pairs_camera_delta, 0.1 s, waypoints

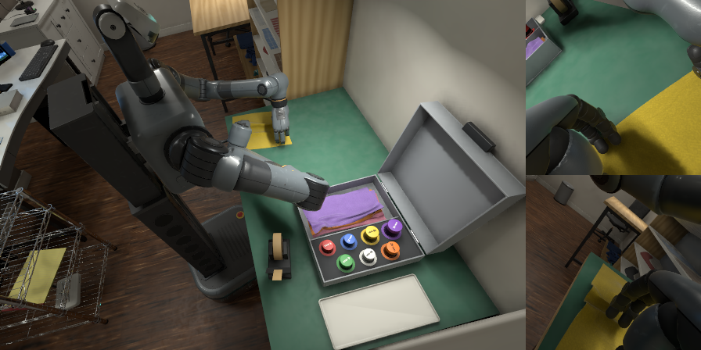R -86 -157 1144, 12 40 91, -10 -90 41, 47, tips 18 16 124, 27 80 125, 6 80 125, -13 40 67. L 69 -176 1133, 11 40 91, -10 -91 41, 49, tips 16 -13 123, 26 -78 125, 6 -79 124, -13 -40 66. Base. Camera 1599, -13 -58 -80

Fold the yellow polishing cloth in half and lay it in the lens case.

R: position x=+2 y=+8 z=-2 rotation rx=-0.9 ry=-0.3 rz=-0.5 grip=+10 thumb thumb_x=+0 thumb_y=-9 thumb_z=+0 index index_x=+0 index_y=+1 index_z=+0 middle middle_x=+0 middle_y=+0 middle_z=+0 ring ring_x=+0 ring_y=+0 ring_z=-1 | L: position x=+2 y=+8 z=-2 grip=+7 thumb thumb_x=+0 thumb_y=+0 thumb_z=+0 index index_x=+1 index_y=-11 index_z=+0 middle middle_x=+0 middle_y=-3 middle_z=+0 ring ring_x=+0 ring_y=+0 ring_z=+0 | base forward=+0 left=+0 turn_left=-0.1
